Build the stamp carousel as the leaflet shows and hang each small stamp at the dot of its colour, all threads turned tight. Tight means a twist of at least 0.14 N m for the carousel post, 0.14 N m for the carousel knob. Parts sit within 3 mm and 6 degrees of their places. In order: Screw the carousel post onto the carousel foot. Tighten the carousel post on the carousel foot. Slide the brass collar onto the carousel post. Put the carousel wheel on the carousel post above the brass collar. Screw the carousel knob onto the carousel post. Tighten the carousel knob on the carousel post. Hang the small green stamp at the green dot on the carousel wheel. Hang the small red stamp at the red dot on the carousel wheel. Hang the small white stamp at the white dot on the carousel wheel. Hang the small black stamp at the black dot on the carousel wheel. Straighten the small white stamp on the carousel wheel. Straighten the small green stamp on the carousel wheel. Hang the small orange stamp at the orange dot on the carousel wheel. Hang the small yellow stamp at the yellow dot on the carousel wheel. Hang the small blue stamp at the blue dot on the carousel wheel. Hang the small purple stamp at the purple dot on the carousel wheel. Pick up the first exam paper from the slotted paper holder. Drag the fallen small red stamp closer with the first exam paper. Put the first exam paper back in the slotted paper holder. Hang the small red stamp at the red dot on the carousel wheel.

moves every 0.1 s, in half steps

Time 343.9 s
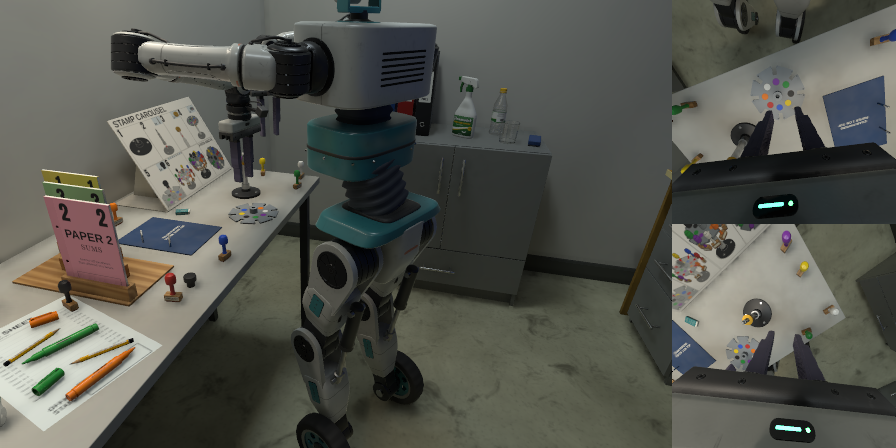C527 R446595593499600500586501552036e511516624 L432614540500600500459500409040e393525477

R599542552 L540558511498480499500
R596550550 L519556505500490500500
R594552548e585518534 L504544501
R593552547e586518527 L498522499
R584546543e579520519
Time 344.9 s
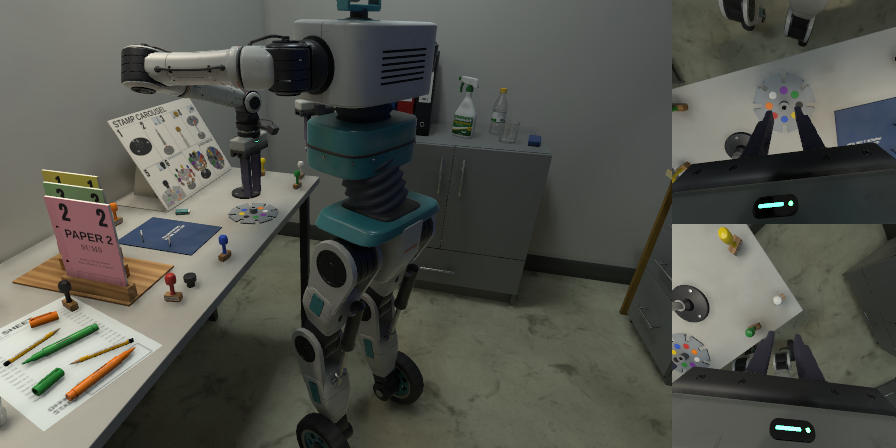C527 R479613610500600500586500552036e546523637 L436625541500600500465500406040e394532484

hold
hold
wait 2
L499512502
L497528500
L498542499
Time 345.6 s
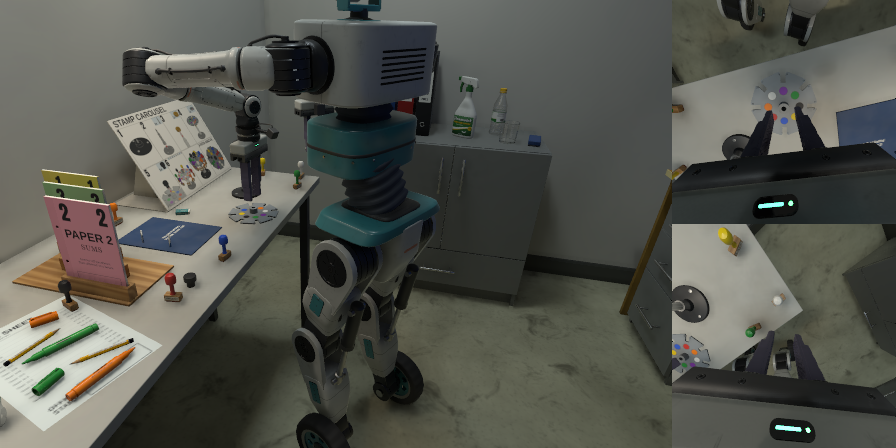C527 R479613610500600500586500552036e546523637 L435629541500600500465500406040e394534484

L500548500
L500544500
L500538500
L500528500
L500520500500500500473
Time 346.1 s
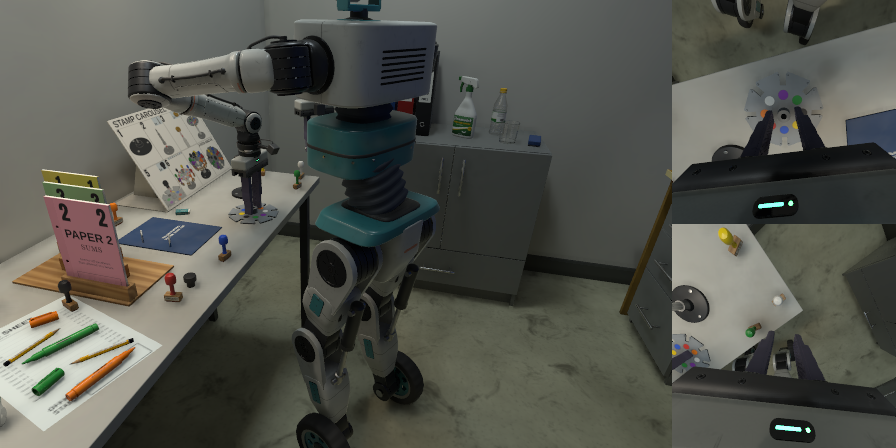C527 R479613610500600500586500552036e546523637 L435639541500600500465500406040e395540486

L500510500
hold
hold
hold
hold
L500464500
